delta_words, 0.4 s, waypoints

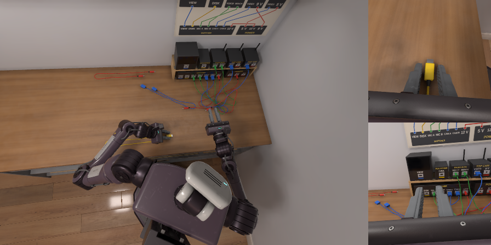R 259 889 375, -19 9 98, 98 0 19, 20. L 45 1128 303, 70 70 9, 13 0 -99, 25. Base. Camera 1149, 12 94 32, 99 -12 0

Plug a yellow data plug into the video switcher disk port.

R right 0 L left 1 down 4 tipaway 0 B500500500
